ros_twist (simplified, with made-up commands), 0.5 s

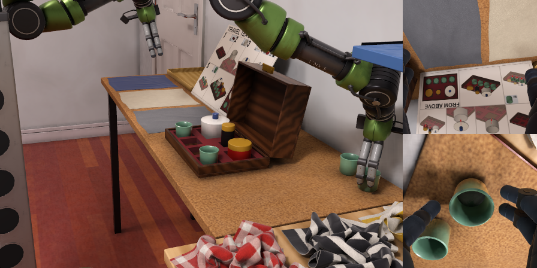R 594 -541 822, 0 0 -100, -92 -39 0, 68, tips 0 -43 145, 12 42 147, -12 42 147. L 470 217 998, 22 -13 -97, 50 87 0, 126, tips 0 75 145, 12 -74 147, -12 -74 147. Base. Camera -286 -1079 1263, 55 75 -35, 81 -58 3

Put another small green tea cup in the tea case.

right_twist: {linear: {x: 0.000, y: 0.000, z: 0.000}, angular: {x: 0.00, y: 0.00, z: 0.00}}
right_gripper: {position: 0.050}
right_thumb: {thumb_x: 0.000, thumb_y: 0.018, thumb_z: 0.000}
right_index: {index_x: 0.000, index_y: -0.019, index_z: 0.000}
right_middle: {middle_x: 0.000, middle_y: -0.019, middle_z: 0.000}
left_twist: {linear: {x: 0.000, y: 0.000, z: 0.000}, angular: {x: 0.00, y: 0.00, z: 0.00}}
left_gripper: {position: 0.126}
left_thumb: {thumb_x: 0.000, thumb_y: 0.000, thumb_z: 0.000}
left_index: {index_x: 0.000, index_y: 0.000, index_z: 0.000}
left_middle: {middle_x: 0.000, middle_y: 0.000, middle_z: 0.000}
cmd_vel: {linear: {x: 0.000, y: 0.000}, angular: {z: 0.000}}
